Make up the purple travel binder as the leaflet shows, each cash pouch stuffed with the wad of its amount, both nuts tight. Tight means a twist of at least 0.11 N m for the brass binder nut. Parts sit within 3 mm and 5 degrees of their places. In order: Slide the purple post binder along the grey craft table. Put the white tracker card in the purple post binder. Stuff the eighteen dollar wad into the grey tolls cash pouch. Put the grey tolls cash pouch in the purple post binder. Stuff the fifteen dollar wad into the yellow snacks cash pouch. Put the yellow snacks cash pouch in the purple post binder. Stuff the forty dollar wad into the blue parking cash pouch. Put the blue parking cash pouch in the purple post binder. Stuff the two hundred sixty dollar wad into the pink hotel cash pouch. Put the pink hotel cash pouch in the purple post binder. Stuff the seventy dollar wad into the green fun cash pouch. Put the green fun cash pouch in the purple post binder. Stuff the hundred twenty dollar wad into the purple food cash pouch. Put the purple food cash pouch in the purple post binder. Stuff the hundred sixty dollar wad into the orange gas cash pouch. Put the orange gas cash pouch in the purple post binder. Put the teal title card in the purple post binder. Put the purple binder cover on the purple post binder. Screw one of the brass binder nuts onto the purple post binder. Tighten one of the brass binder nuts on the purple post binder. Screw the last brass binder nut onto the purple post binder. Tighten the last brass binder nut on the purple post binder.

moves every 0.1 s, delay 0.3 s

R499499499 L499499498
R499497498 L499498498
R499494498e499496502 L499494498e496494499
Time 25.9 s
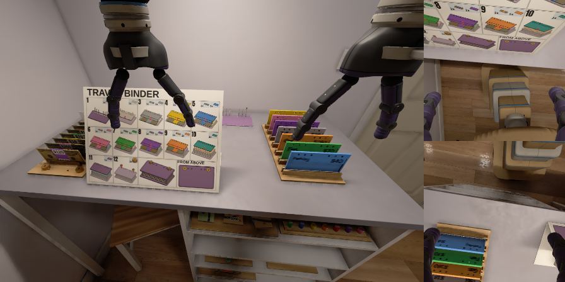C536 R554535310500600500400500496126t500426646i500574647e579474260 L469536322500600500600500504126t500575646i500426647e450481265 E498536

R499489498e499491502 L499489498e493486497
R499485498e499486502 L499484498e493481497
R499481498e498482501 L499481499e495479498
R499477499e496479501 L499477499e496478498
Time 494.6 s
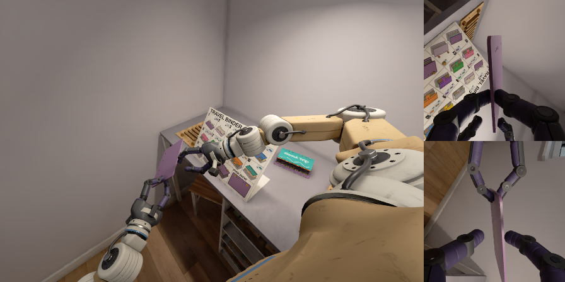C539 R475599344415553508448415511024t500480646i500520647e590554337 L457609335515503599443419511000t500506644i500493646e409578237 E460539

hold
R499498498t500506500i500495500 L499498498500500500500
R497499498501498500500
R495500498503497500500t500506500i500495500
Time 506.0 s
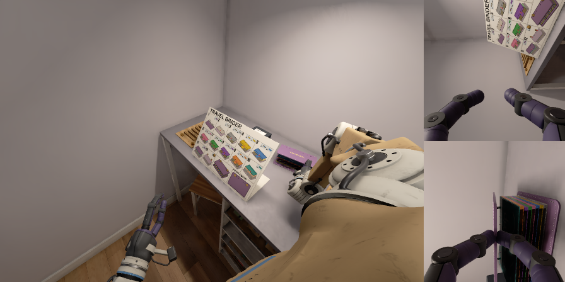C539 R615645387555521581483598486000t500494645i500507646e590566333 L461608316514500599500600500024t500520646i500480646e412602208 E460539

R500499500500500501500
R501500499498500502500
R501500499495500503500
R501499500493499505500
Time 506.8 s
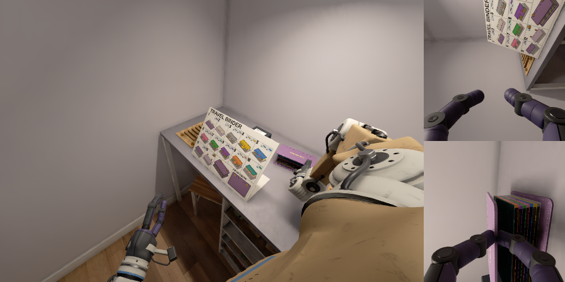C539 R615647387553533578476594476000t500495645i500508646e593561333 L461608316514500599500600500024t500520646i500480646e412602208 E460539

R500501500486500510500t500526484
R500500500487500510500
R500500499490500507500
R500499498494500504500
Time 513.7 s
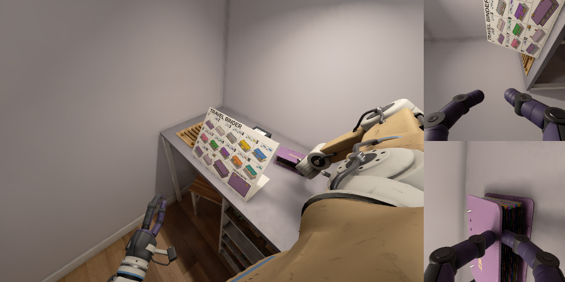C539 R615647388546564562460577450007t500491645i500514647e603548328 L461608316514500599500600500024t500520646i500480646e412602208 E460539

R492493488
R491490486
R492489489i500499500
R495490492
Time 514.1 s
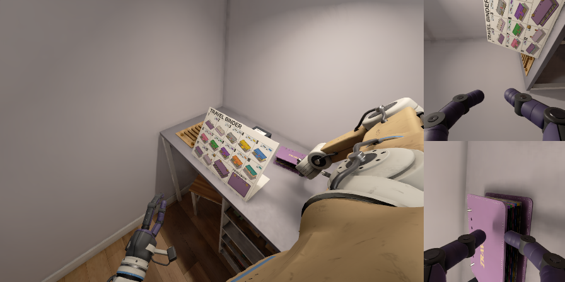C539 R613646385546564561460577450021t500482645i500519647e603546327 L461608316514500599500600500024t500520646i500480646e411602208 E460539

R498493496
hold
hold
R497494502498498499500t500494501i500505500
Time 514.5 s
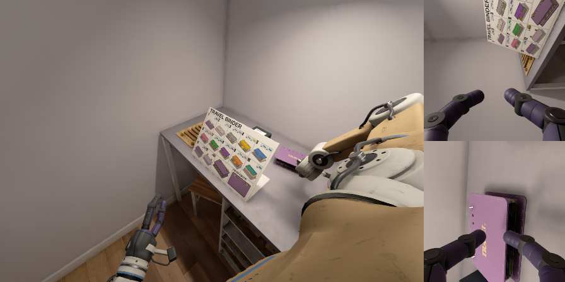C539 R611643382546564562460577450020t500482645i500518647e605544326 L461608316514500599500600500024t500520646i500480646e412602208 E460539

R495489505495495498500
R491477509491492498500
R488466510487488498500
R488452505485485500500
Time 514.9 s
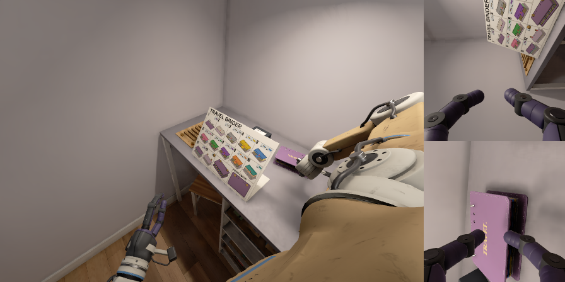C539 R610641384545566561462576446027t500478646i500521647e605542326 L461608316514500599500600500024t500520646i500480646e411602208 E460539

R491444498485483502500
R497449491491482505500e518463463
R503463489497483506500
R506480493503487506500
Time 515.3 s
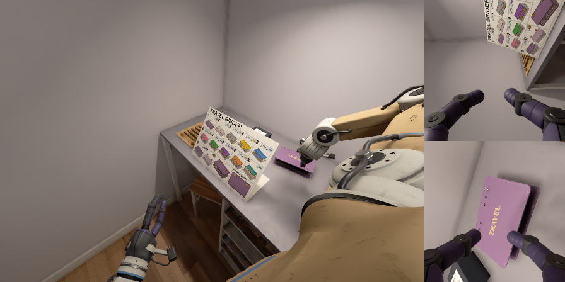C539 R605624386533577555476563426031t500476646i500523647e610529318 L461608316514500599500600500024t500520646i500480646e412602207 E460539

R506495498505492503500
R504499500504496501500
hold
R500498498
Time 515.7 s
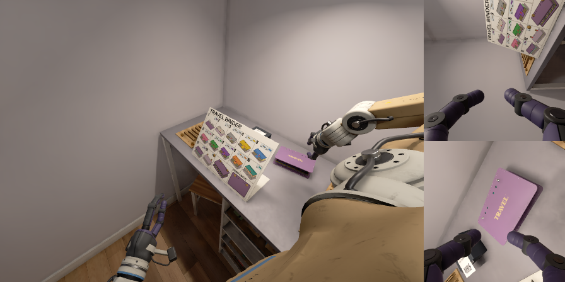C539 R606615384518578560486562423031t500476646i500523647e614521307 L461608316514500599500600500024t500520646i500480646e411602208 E460539

hold
hold
B503499500
B507498500
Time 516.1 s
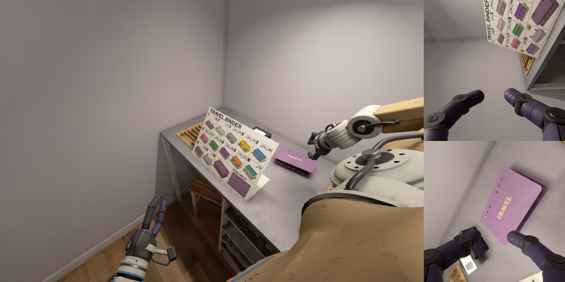C539 R607615384517577561487563424031t500476646i500523647e615520305 L461608316514500599500600500024t500520646i500480646e411602208 E460539

B513497500
B518496500
B523495499
B528493499
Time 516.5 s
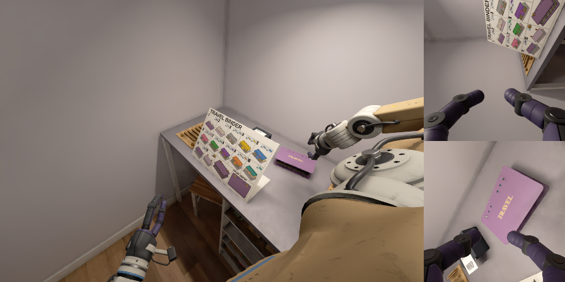C539 R607615384517577562487564424031t500476646i500523647e614521306 L461608316514500599500600500024t500520646i500480646e411602209 E460539

B533492500
B538491500
B540490499
B545489499
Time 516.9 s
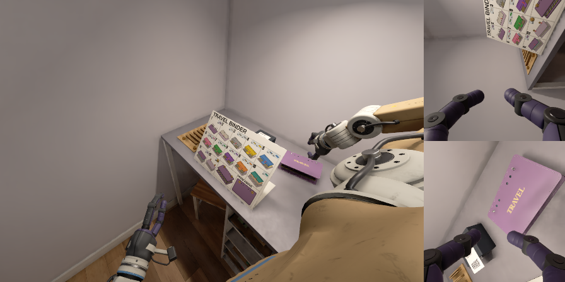C539 R607615384517577562487564424031t500476646i500523647e614521306 L461608316514500599500600500024t500520646i500480646e411602209 E460539

B547489499
B550488499
B551488499
B553487499
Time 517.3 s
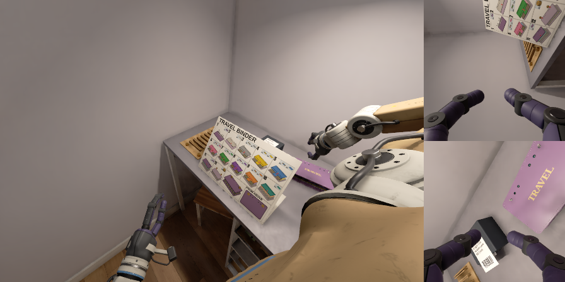C539 R607615384517577561487564424031t500476646i500523647e614520306 L461608316514500599500600500024t500520646i500480646e411602208 E460539

B553487499
B553487500
B552488500
B552488499
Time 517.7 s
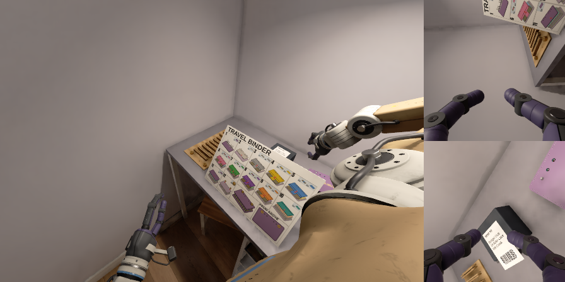C539 R607615384517577561487563424031t500476646i500523647e615520306 L461608316514500599500600500024t500520646i500480646e411602208 E460539

B550488499
B547488499
B546489499
B542490499
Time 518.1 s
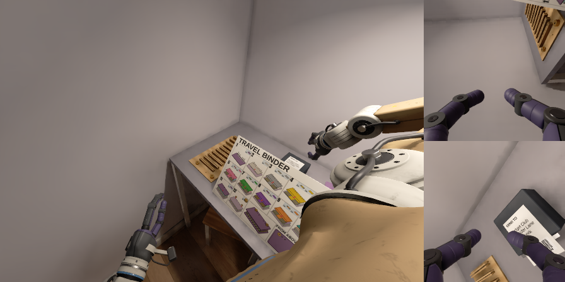C539 R607615384517577561487563424031t500476646i500523647e615520305 L461608316514500599500600500024t500520646i500480646e412602207 E460539

B537491500
B533492500
B529493499
B525494499
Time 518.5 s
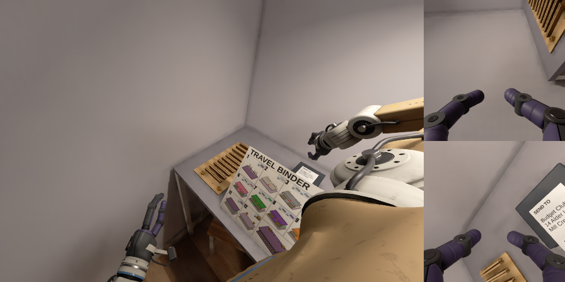C539 R607615384517577561487563424031t500476646i500523647e615520304 L461608315514500599500600500024t500520646i500480646e412602207 E460539

B519496500
B513497500
B508498500
hold
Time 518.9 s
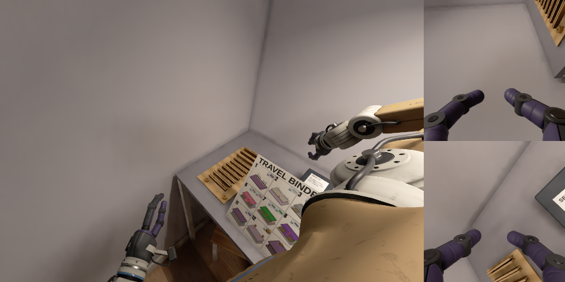C539 R607615384517577561487563424031t500476646i500523647e615520304 L461608315514500599500600500024t500520646i500480646e412602207 E460539

hold
R495501498500499501500
R488506499500497503500
R476513500499494507500
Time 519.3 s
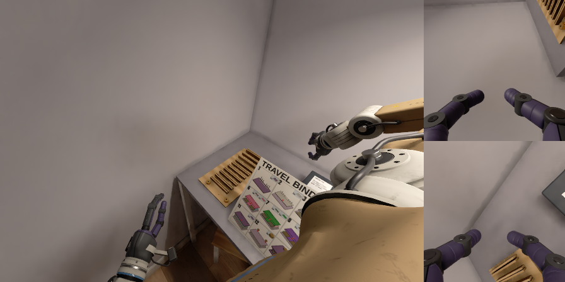C539 R607615384517577561487564424031t500476646i500523647e615520305 L461608315514500599500600500024t500520646i500480646e412602207 E460539

R466519499498492509500
R456524499497489512500
R449527500495486513500
R444527501493484512500
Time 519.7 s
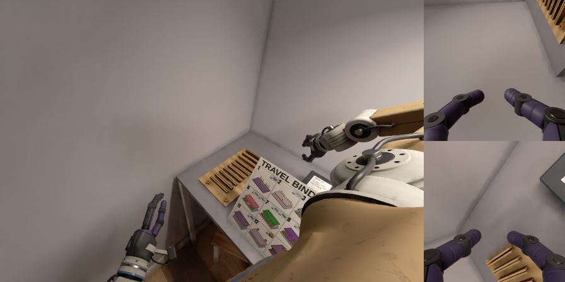C539 R598621384506579561487561422031t500476646i500523647e614523308 L461608316514500599500600500024t500520646i500480646e411602208 E460539

R442527502491482511500
R442523503489481509500
R441521503487480507500
R438518503486478504500
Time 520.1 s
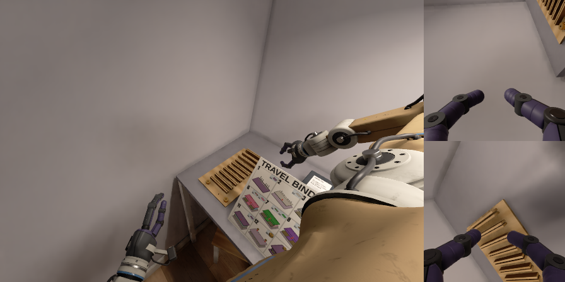C539 R574633385479583551496552414031t500476646i500523647e611532318 L461608316514500599500600500024t500520646i500480646e411602208 E460539

R438515502485477500500
R436512500486475497500
R436510496488475494500e441528538
R435508491491474490500
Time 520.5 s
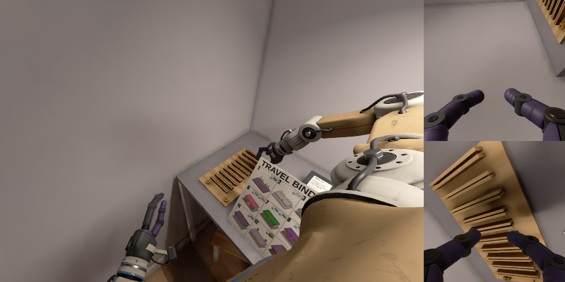C539 R548642386462589524522534408031t500476646i500523647e600546331 L461608316514500599500600500024t500520646i500480646e411602208 E460539

R435506487495474486500
R435506481499474483500
R438506479502476482500
R446506479505480483500
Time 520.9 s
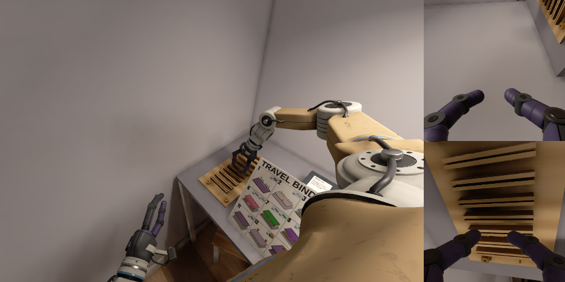C539 R522647382469595498557517420031t500476646i500523647e573555344 L461608315514500599500600500024t500520646i500480646e412602207 E460539

R456505481506484485500
R469504485505488489500
R481502490504493493500
R492500495503497496500
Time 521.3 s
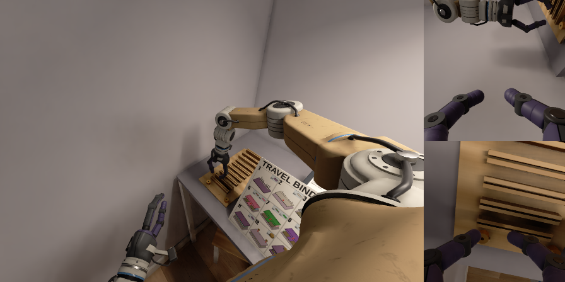C539 R500650374493600497581504441031t500476646i500523647e544557348 L462608315514500599500600500024t500520646i500480646e413602207 E460539

hold
hold
hold
R500500498500498500500
